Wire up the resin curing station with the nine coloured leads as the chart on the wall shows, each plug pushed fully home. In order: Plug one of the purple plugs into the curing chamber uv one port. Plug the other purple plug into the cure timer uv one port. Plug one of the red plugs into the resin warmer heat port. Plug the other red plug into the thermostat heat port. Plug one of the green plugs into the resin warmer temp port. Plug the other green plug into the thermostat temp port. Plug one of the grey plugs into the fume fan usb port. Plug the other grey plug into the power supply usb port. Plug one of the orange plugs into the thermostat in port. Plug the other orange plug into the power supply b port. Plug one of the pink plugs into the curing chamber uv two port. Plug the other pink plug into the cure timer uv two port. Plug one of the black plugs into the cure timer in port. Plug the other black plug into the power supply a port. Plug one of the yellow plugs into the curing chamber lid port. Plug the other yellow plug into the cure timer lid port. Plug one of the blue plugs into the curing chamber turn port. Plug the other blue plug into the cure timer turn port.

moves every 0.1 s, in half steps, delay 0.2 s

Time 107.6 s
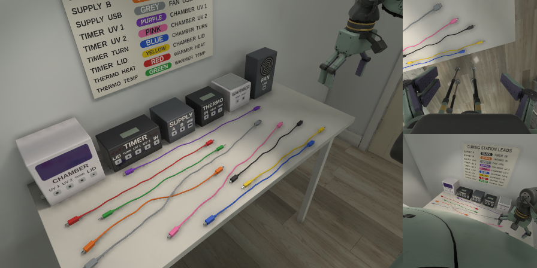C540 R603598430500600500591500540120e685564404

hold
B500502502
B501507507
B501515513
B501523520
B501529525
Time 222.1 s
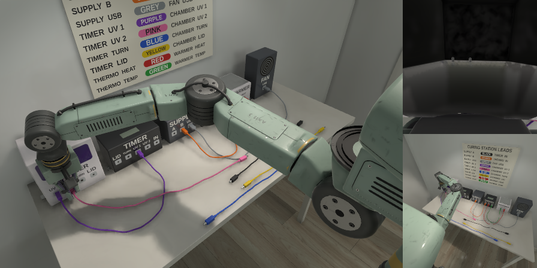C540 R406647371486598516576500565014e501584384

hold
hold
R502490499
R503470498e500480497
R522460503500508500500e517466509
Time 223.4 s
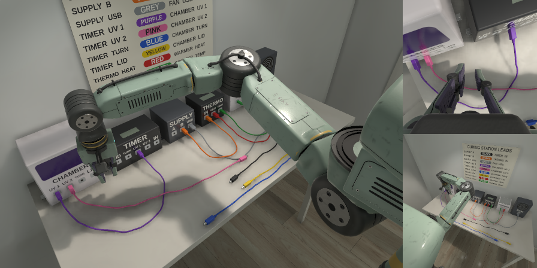C540 R435637379492598520594501534022e524573399

R612500538499542498500e591498530
R615502538500544497500e593516530
R614502537500544497500
R614504537499544498500
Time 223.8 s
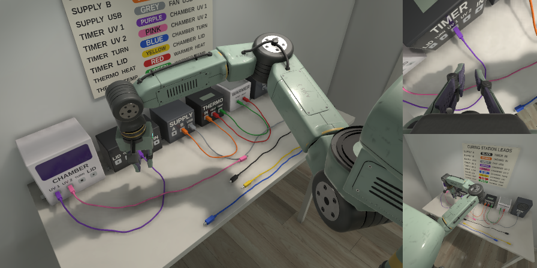C540 R459637387498598521600501503022e544569406

R614502537499544498500
R612504538499544498500e603492497
R615506538499546498500e604490489
R611508537499544498500e603496484
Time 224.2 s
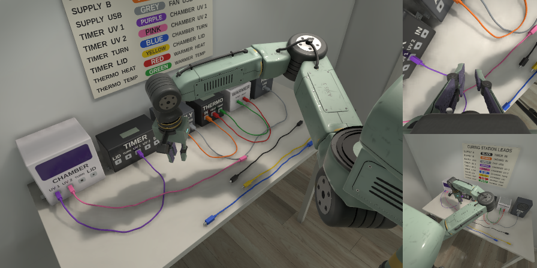C540 R483637395505598520596501471022e566571410

R612508538499544498500e605500478
R614510537499542498500e604500470
R613512535500540497500e601502466
R606512533500534497500e594502461
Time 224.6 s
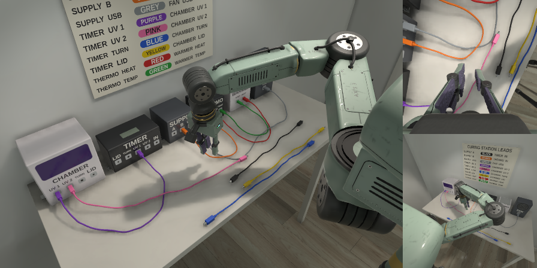C540 R507639403511598517581501442022e589570407

R589512528499522498500
R560508521499512498500
R527502509
hold
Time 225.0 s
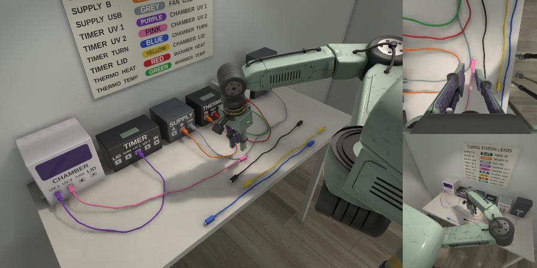C540 R529641410515598513565500424022e610571399

hold
hold
R485526491502508499500
R473550483502516499500
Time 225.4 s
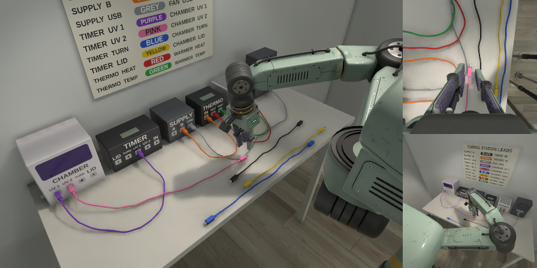C540 R533641411516598513564500423022e613571397

R476556486500514500500
R488550492501508502500
R496536495e495512507
R499526498
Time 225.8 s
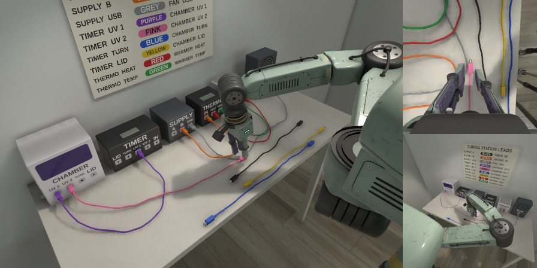C540 R529650409518598512557500418022e608575401

R498514501
hold
R500508500497500500500
hold
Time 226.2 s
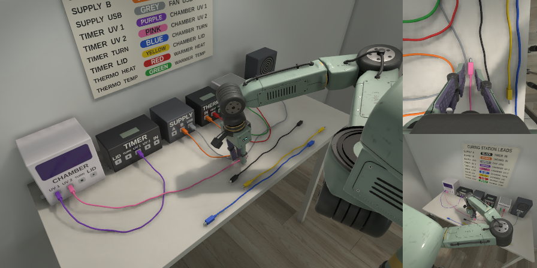C540 R529655409517598513556501417022e607577402

hold
R500508497499500498478
hold
hold
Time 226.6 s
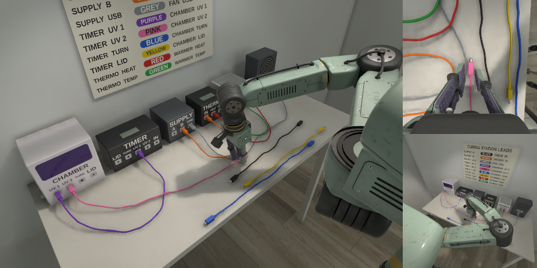C540 R529655409517598512556501417021e607577402

hold
hold
hold
hold
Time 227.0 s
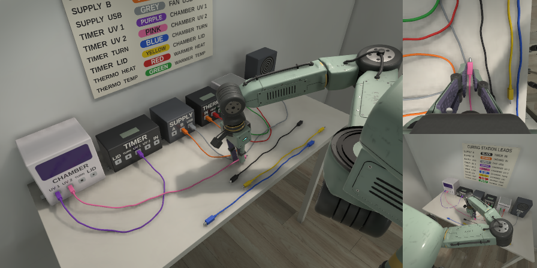C540 R528655409517598513556501417012e607577402

hold
R502502496
R498478497496494498500
R486450498499488498500
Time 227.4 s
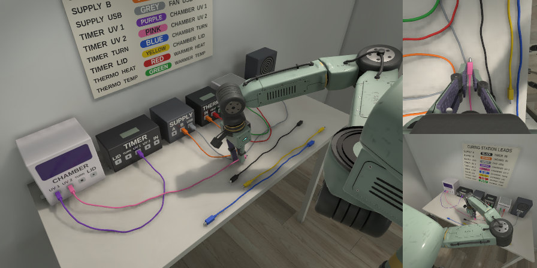C540 R528655409517598513556502417011e607577402

R459436500500472500500
R433440497500454500500e450474514
R419458498499444498500e438482522
R416472498500440500500e435492521
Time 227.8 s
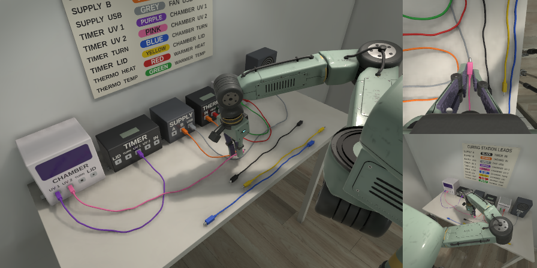C540 R526648409516598513561500421011e604574403

R416480498500440500500
R419488498501442502500
R421494497501442502500
R418496497501440502500
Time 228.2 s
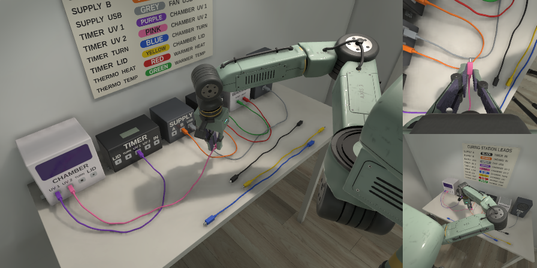C540 R507639408510598519591499458011e590571407

R418498497500440500500e443510512
R419502498498442501500e446510510
R419506498500442503500
R419510498501440502500
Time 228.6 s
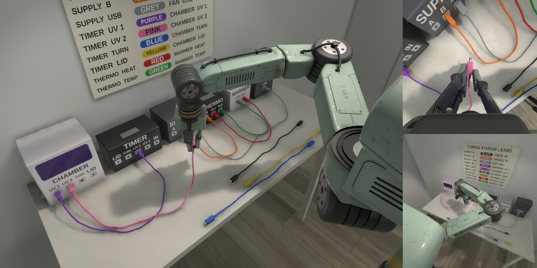C540 R489638407501598521600499500011e578574410

R418518497501440502500
R419524498501442502500e444524504
R430534505501452502500
R446540510500466500500
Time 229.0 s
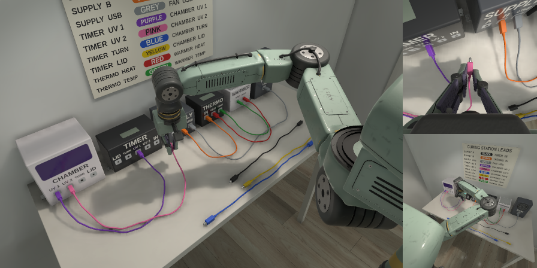C540 R472640407492598519591499542011e566579412

R472528507498482501500
R490510503
R500500500501500502500
hold
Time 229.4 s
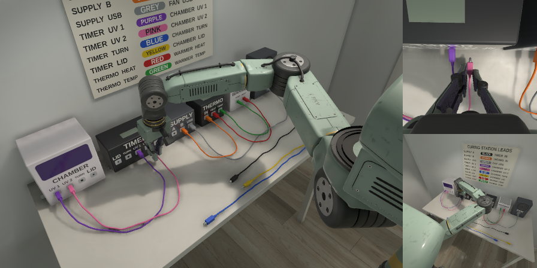C540 R460647408487598515576500565011e557584413

hold
R492500512
R485498522
R483500524
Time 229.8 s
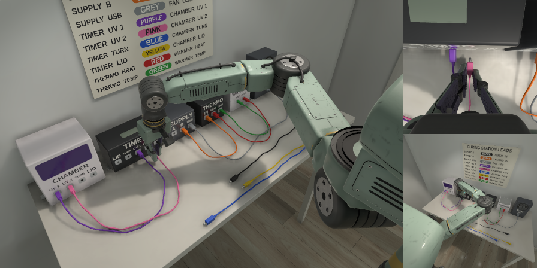C540 R460647408487598516576500565011e557584413

R484500518501500502500
R484500518502500503500
R480500523
R485504520
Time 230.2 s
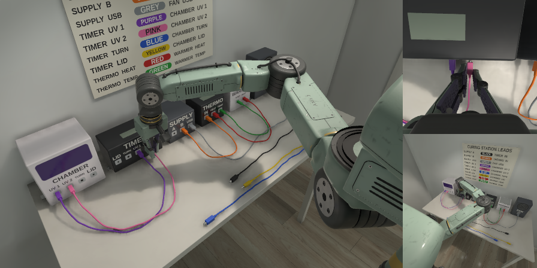C540 R457647411488598515576500565011e555585412

R492504512e499492498
R497504505e504490499
R502502499501502502500e508498501
R503502498
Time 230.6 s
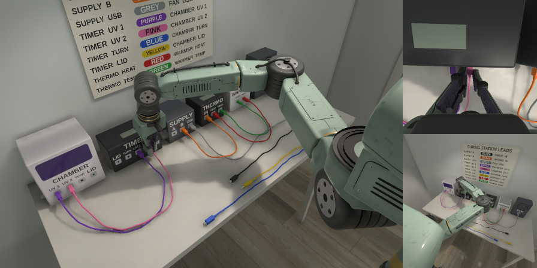C540 R456647413487598515576500565011e553585412

hold
R502502499500500500500
hold
R502502499500500500511
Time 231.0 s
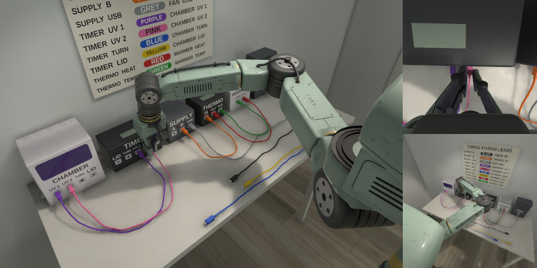C540 R456647413486598516576500565011e554585412

hold
hold
hold
R502496499
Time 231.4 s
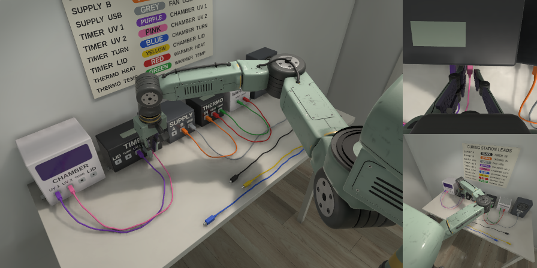C540 R456647412486598516576500565020e554585412

R502480499
R507464497500498500500
R532460485500482500500
R557464475500464500500e564486503
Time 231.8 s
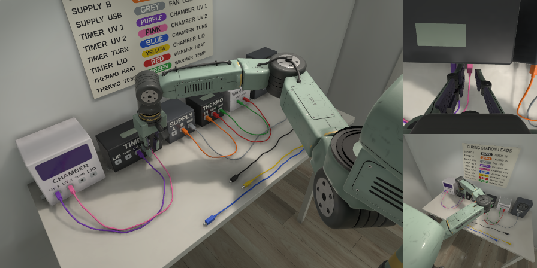C540 R456644412486598516576500565022e555584412

R574476471500450500500e584494502
R580486472499444498500e590504500
R580494472499442498500e589510496
R582496471499442498500
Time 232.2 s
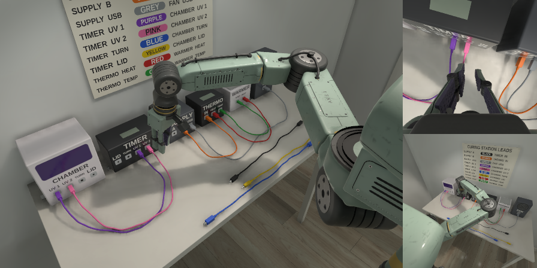C540 R469638407482598512555500583022e567581413

R579500470499442498500
R578502473499442498500
R580504472499442498500
R577504472499442498500e578526479
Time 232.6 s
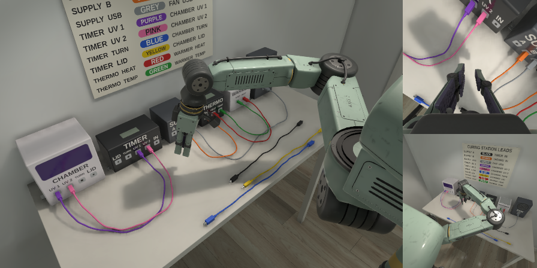C540 R486637401479598504515500599022e586585411

R579506470499442498500e570526475
R579508470499442498500e570530472
R577512472499442498500e566534470
R577514472499444498500e563532467
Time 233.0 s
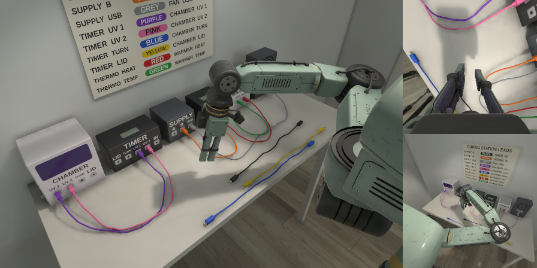C540 R503638395480598495473500596022e603591407

R574516471499454498500e559528465
R564516474500466500500
R539510484499482498500
R513504494499494498500
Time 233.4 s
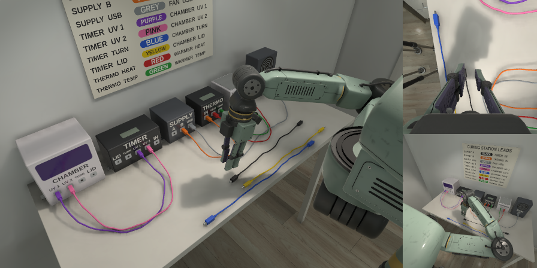C540 R519641389483598488440499580022e617598400

hold
hold
R509526511500492500500
R516550520500486500500
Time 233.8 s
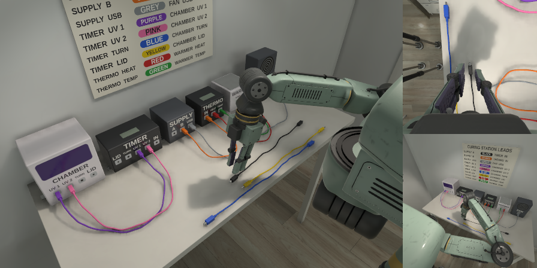C540 R522642388484598487436500577022e621600397

R514558517499488498500
R506548508
R502536503502498499500e506510495
R501524502
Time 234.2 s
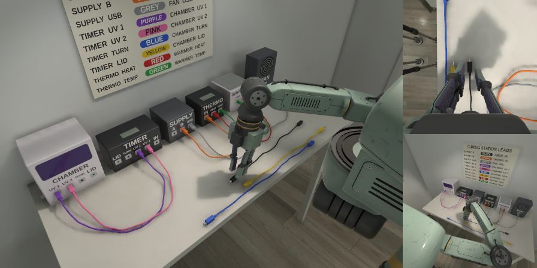C540 R525651391485598485431501572022e622606395

R500512500
hold
hold
R500504500498500501478
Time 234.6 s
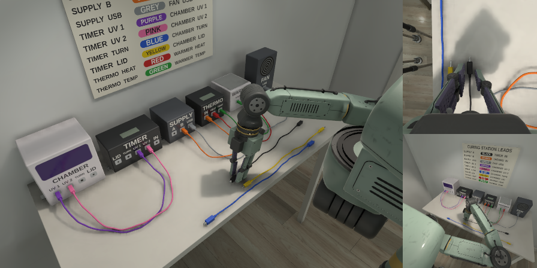C540 R525655391486598486430500572022e623608394

hold
hold
hold
R497504500
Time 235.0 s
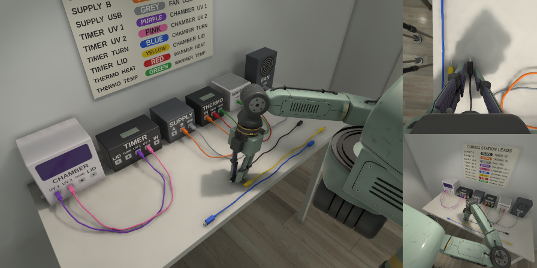C540 R525655391486598485430501572017e623608394

hold
hold
hold
R494486502501504502500
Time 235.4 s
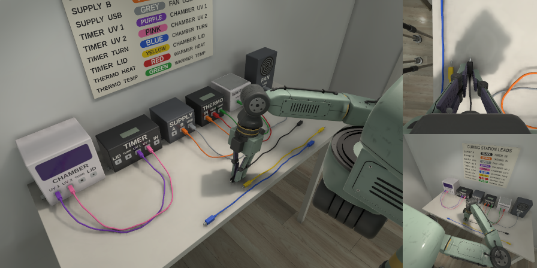C540 R525655391486598485430501572011e623608394

R488454504501510502500
R470432511500524500500
R445434521500544500500e455448536
R427450527500560500500e441446542
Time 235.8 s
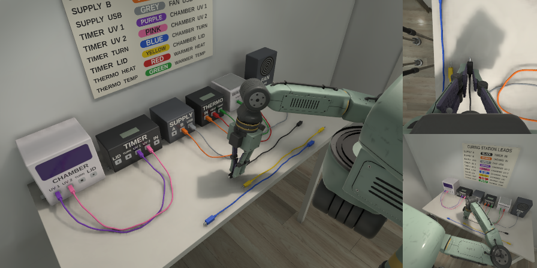C540 R523649392484598487434500575011e622606395

R421466530500564500500e436454538
R421480530501566502500e435462534
R423488528501566502500e434464530
R423492528501566502500e430466528
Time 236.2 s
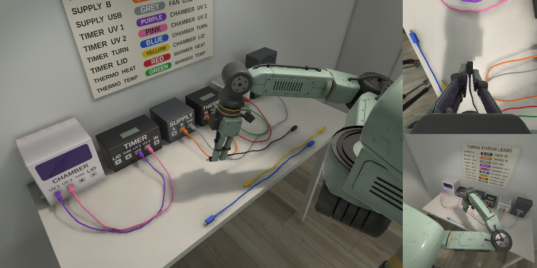C540 R508639398481598494472500596011e610595403

R423496528501564502500e428470525
R423502528501566502500e422470521
R423506528501566502500e420474518
R421512530501566502500e413482516
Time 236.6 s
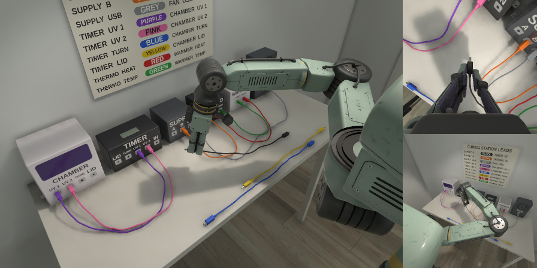C540 R491638404481598504520500598011e595588409

R423518528501564502500e412486512
R428530529501558502500
R438542529501546502500
R456540522501530502500
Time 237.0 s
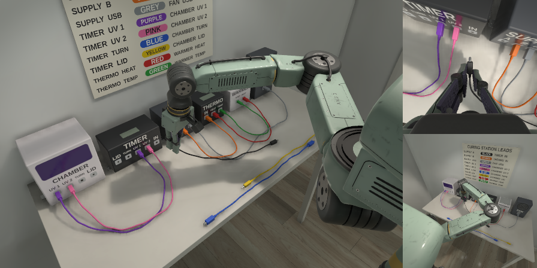C540 R475641409485598513563500578011e576584413

R480520511
hold
R503500500500500500500
hold
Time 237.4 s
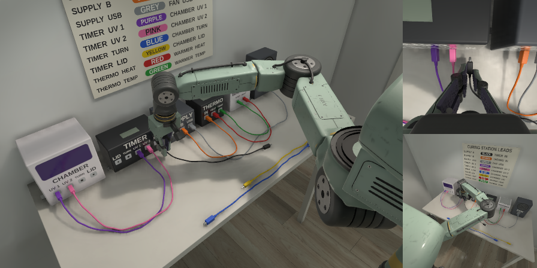C540 R467647413487598516576500565011e565586413

R495502507
R487500516
R482500522
R483500521501500502500
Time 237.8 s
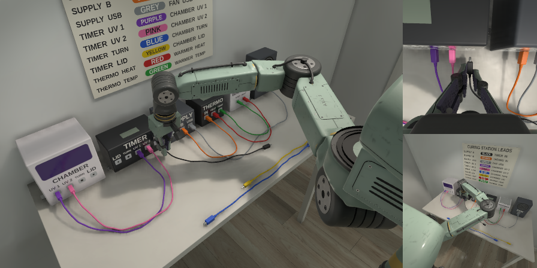C540 R467647414487598516576500565011e565586413

R485500520
R483500521e489496499
R485502520504502502500
hold
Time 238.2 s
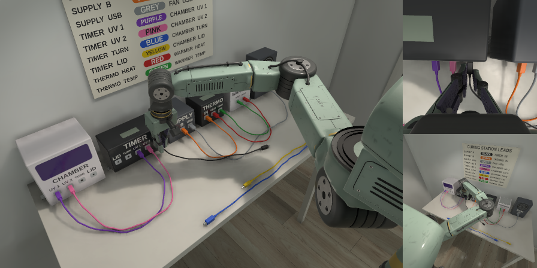C540 R464647417487598515576500565011e562587413

R495502509
R501502502502500503500
R503502498501500502500
hold
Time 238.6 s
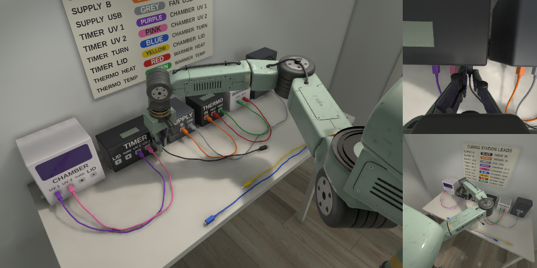C540 R463647418487598516576499565011e561586413

hold
R502500499500500500511
hold
R502500499
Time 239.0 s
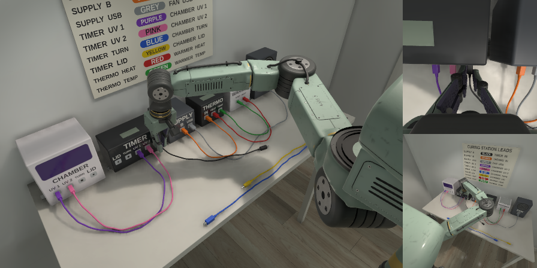C540 R463647418487598516576500565011e562586413

hold
R502490499
R502472499
R522460498500512500500
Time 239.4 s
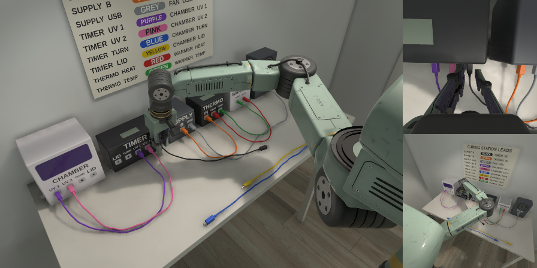C540 R463647418487598516576500565022e562586413

R554462500499530498500e540470496
R581470502499546498500e562468494
R596480505500554500500e575472491
R600488507500558500500e578478489
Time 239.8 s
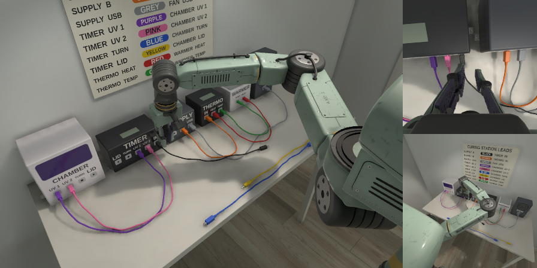C540 R471639418489598518585500553022e566582413

R599492508499560498500e571484487
R600494510499562498500e572486484
R597496509499560498500e572486481
R597496509499558498500e568482476
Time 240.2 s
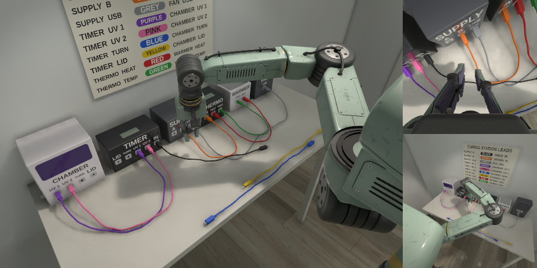C540 R492637419497598521599500513022e582577411

R597498509499560498500
R597498509500560500500
R597498509499560498500
R596498508499560498500e562488466
